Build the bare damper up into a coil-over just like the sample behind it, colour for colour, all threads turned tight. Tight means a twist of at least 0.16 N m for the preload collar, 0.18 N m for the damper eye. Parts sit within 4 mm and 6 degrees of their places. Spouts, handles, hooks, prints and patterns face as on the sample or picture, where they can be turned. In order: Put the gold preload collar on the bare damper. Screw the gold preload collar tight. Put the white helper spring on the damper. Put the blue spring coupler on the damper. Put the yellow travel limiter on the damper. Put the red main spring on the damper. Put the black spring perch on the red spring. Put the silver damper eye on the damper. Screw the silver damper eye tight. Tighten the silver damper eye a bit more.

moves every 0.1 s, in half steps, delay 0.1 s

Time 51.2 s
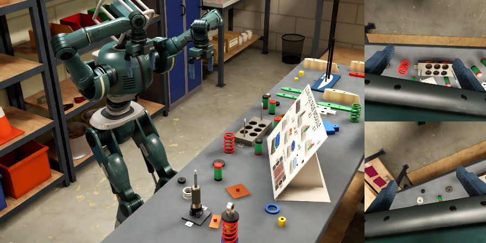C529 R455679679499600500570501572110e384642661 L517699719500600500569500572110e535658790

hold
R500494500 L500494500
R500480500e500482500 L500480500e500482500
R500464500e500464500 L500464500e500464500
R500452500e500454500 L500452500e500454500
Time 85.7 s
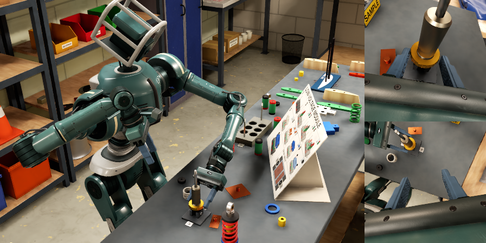C529 R472696546535594498495500400060e387674525 L507756562453550427416500554057e550714672

L456500435
L479498453
R500500500 L516500501
L547500551
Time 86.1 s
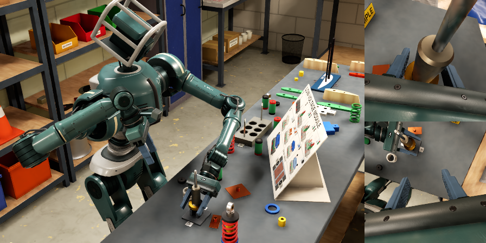C529 R472696546535594498494500400060e387673525 L501757552453550427416500554057e547714663

L544502565
L521500547
L483500501
L453500449
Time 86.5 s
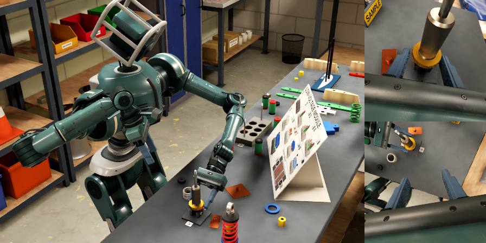C529 R472696546535594498495500400060e387673525 L507757562453550427416500554057e550715673

L456500435
L481498456
L516500501
L547500551
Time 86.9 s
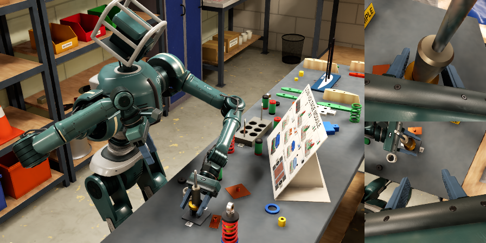C529 R472696546535594498494500400060e387673525 L502757552453550427416500554057e547715664

L541502555
L511500518
L490498491
hold
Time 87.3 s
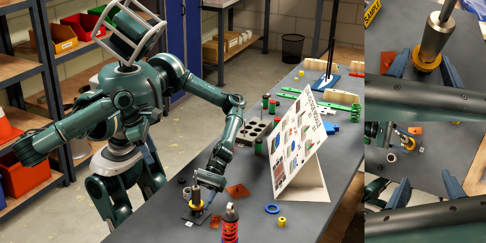C529 R472696546535594498495500400060e387673525 L506757559453550427416500554057e549715670

L494500498
hold
L500500500
L501500498500500500490
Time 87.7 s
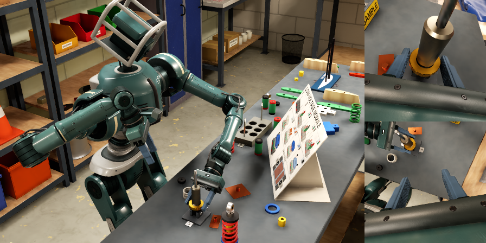C529 R472696546535594498495500400060e387673525 L505757559453550427416500555057e549715669

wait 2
L500500500
L500500500500500500493
L500500500500500500504
hold
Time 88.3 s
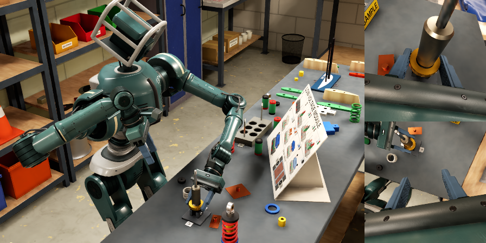C529 R472696546535594498495500400060e387673525 L505757558453550427416500555052e549715669

hold
L500500500500504500500
L500500500500510500500
L500500500500516500500
L499500502500520500500
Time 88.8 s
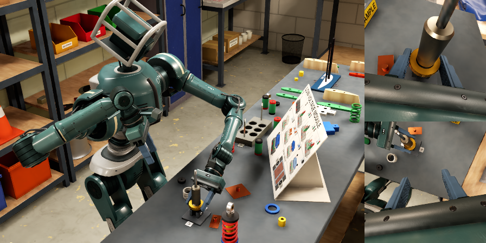C529 R472696546535594498495500400060e387673525 L505757558450550429418500557052e548716669

L499500502500518500500
L499500502500514500500
L500500500498510499500
hold
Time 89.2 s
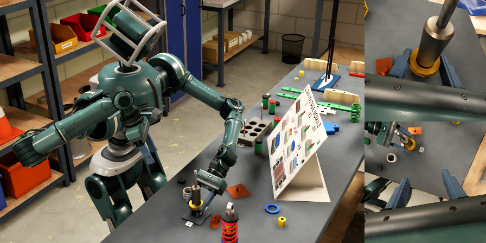C529 R472696546535594498495500400060e387673525 L505757559443550435424500565052e546719668

L500500500
hold
hold
L500500500501504498515
hold
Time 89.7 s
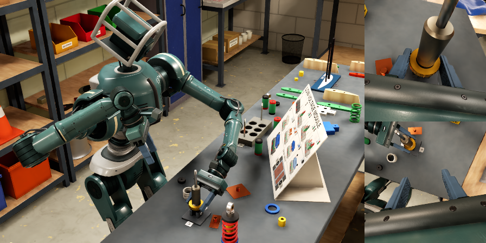C529 R472696546535594498495500400060e387673525 L505757559442550435425500567057e546719668

L500500500500502500500
hold
L506494506
L520480517
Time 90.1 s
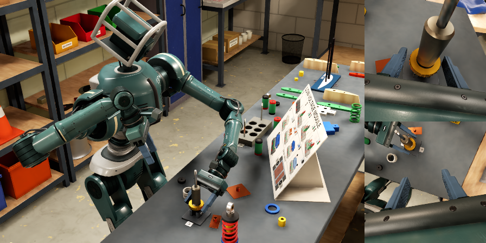C529 R472696546535594498495500400060e387673525 L505756559442550436426500567067e546720667

L536468526501494498500
L549464530503486497500
R504508508500496500500 L552468527505478497500
R512524521499490497500 L544478518508470496500e529442533
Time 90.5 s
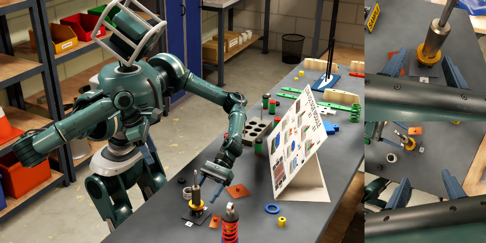C529 R472696546535594498495500400060e387673525 L513750564447552433421500562067e550715674

R527542540500482494500 L539486510508466496500e527430521
R538556558501476492500 L539486508508466496500e521430513
R546564572501472490500 L540488507508466496500
R549564577502470488500e541474490 L538490506509466499500
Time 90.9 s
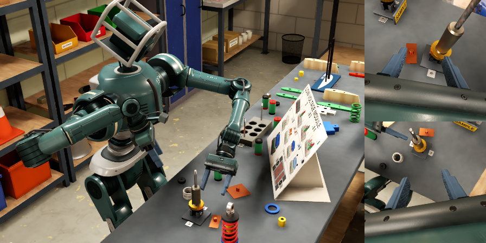C529 R479706556539592503509500400060e389673524 L522746567467557425409500540067e555702679

R549564577504468489500e554472488 L539492504509464499500
R550564575504468489500 L541494503509464499500
R548570572504470489500 L544496499509464499500
R545574569504470489500 L544498499511464499500
